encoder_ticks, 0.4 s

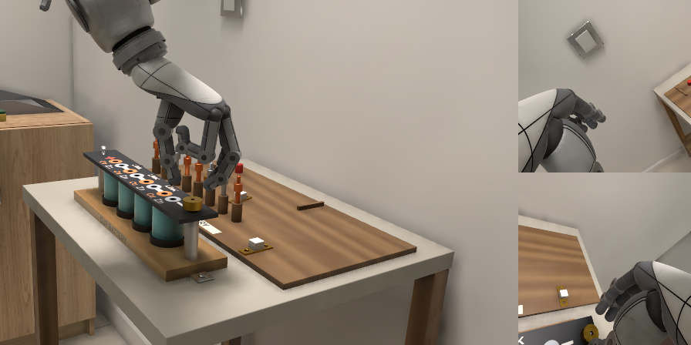R joints 118 76 -101 130 -98 92 -61, 469 -260 128, 0 0 -100, 70 -71 0, 30, tips 15 28 134, 25 74 135, 7 74 135, -11 44 68. L joints 77 90 -36 125 91 -91 57, 539 342 306, 0 0 -100, -100 0 0, 104, tips 9 10 133, 25 -112 135, 6 -113 135, -11 -113 131. Torso joints 588. Base. Camera 111 -868 343, 58 77 -28, 81 -59 7
3386,2908,897,3527,931,3089,1356,30,15,28,134,25,74,135,7,74,135,-11,44,68,2928,3074,1642,3475,3087,1007,2692,104,9,10,133,25,-112,135,6,-113,135,-11,-113,131,588,0,0,2048

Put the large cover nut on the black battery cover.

3390,2910,901,3524,937,3094,1349,29,15,28,134,26,74,135,7,74,135,-11,43,71,2928,3074,1641,3475,3087,1008,2692,104,9,10,133,25,-112,135,6,-113,135,-11,-113,131,588,0,0,2048
